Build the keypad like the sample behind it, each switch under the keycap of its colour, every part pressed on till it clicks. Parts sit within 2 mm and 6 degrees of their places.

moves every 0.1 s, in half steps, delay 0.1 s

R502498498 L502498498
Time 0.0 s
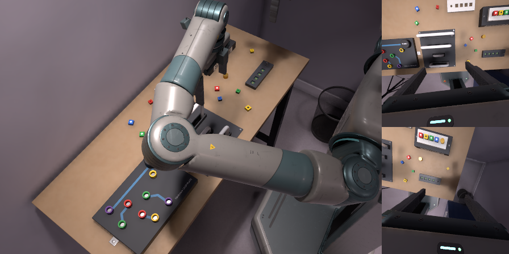C557 R565698505500600500552500585128e649615516 L500699419500600500552500585128e477645338

B500503500
B500512500
B500524500
B500536500
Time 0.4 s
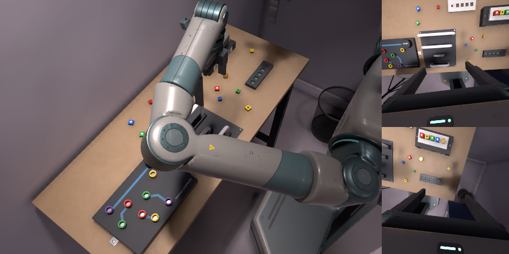C557 R564699503500600499553501585128e648615514 L499699417500600499552501585128e476645337

B500545500
B500553501
B500559501
B500563500
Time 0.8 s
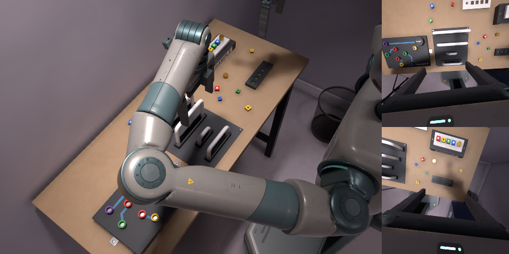C557 R552698484500600500552500585128e637615498 L488699397500600500552500585128e466645320

B500564500
B500563500
B500560500
B500555501
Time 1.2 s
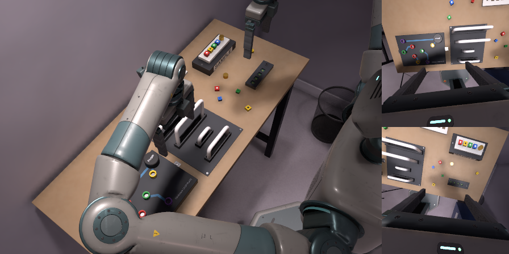C557 R538698460500600500552500585128e623615474 L473699374500600500552500585128e452645297

B500548501
B500539500
B500528500
B500517500
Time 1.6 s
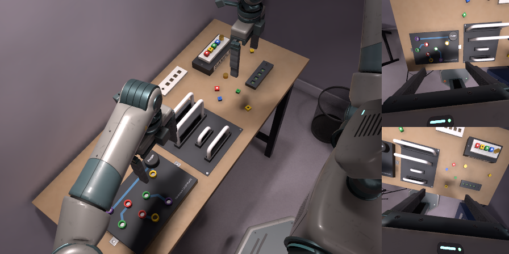C557 R527698443500600500552500585128e611615456 L462699356500600500552500585128e440645278

hold
hold
hold
hold
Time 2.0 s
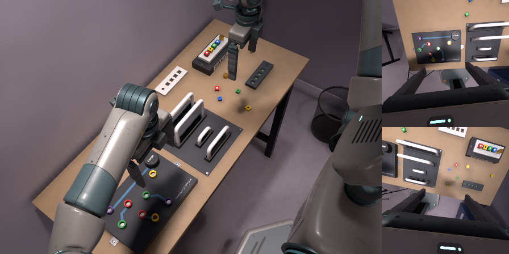C557 R526698442500600500552500585128e609615452 L461699355500600500552500585128e438645274

hold
hold
hold
R504498501
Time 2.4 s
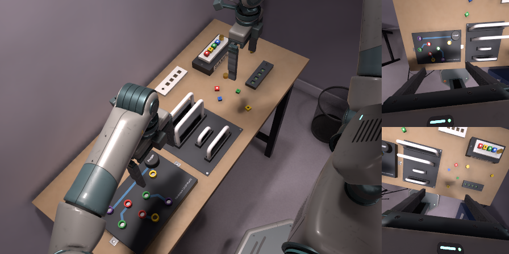C557 R526698441500600500552500585128e609615453 L461699355500600500552500585128e438645274

R510496506500502500500
R512494510500506502500
R517492513500508502500
R522490518502510502500
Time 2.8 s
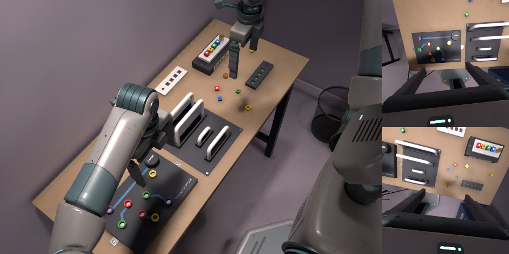C557 R527698443500600500554500584128e610616453 L461699355500600500552500585128e438645274

R527490523502512502500e528504498
R532488526503514503500e536504498
R537488531501514504500e543508499
R542488532501516504500e549514499
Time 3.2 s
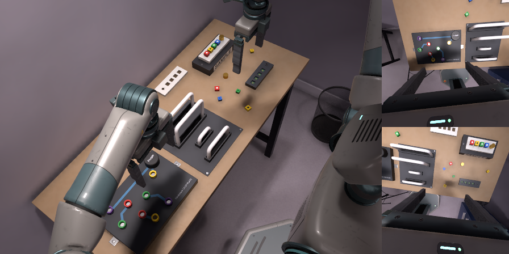C557 R532696447498600501560501580128e618617453 L461699355500600500552500585128e438645274

R547488535499518504500e553518501
R550490534499520504500e557522500
R553492536499522504500e560524501
R557496535499522504500e562530501
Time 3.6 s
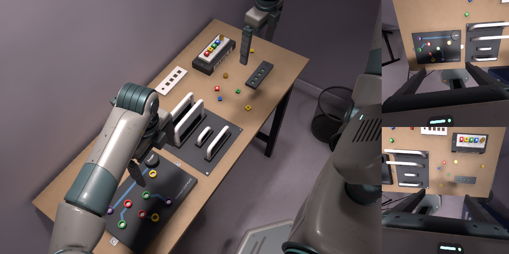C557 R540695453495600500568503573128e628621453 L461699355500600500552500585128e438645274

R559498534497524505500e564536502
R560502532495524505500e566542502
R562506529495524505500e564548504
R559510526493522506500e564552504
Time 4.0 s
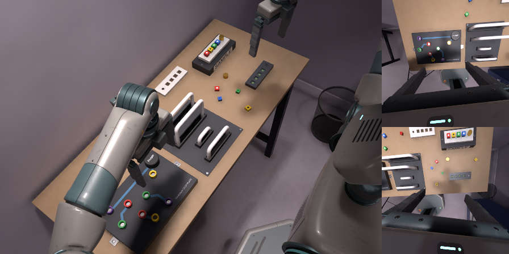C557 R548695459492600499576507564128e637626453 L461699355500600500552500585128e438645274

R556516522493522506500e561558505
R553520519491522506500e557564506
R549526516489520505500
R545530511489520505500
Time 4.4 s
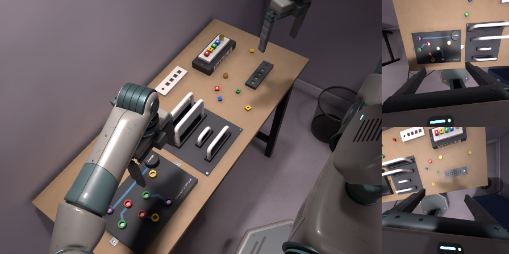C557 R557698463488599495583513554128e648636454 L461699355500600500552500585128e438645274

R538534506487518505500
R531538501487516505500e532584515
R522542497487512505500e523588520
R513544493486510503500e513592524
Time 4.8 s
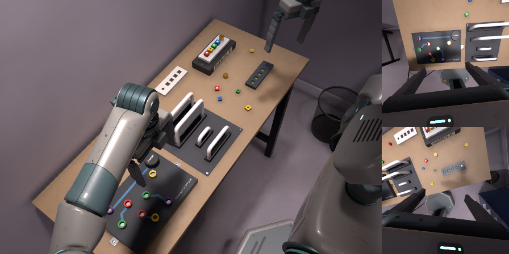C557 R563704464483598489588520544128e656649455 L461699355500600500552500585128e438645274

R506544489486508503500e501588524
R497544484486506501500e492590528
R489542480488504501500e482590531
R480540476488502501500e472590533
